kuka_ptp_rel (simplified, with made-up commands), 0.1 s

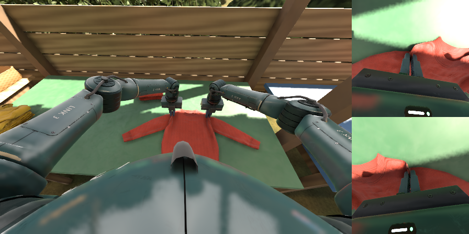R joints 68 23 -88 60 -105 74 -141, 561 -167 23, 1 0 -100, -2 -100 0, 4. L joints 77 2 -111 43 -83 66 -138, 565 49 22, -1 0 -100, -1 -100 0, 6. Torso joints 452. Base. Head 3 52. Camera 105 4 573, 62 3 -78, 5 -100 0

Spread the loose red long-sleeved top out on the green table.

R: PTP_REL {A1 0.57, A2 0.45, A3 0.14, A4 0.95, A5 0.21, A6 0.70, A7 0.38}
R: GRIP(2.9)
L: PTP_REL {A1 0.76, A2 0.51, A3 0.14, A4 1.17, A5 0.05, A6 0.45, A7 0.52}
L: GRIP(1.3)
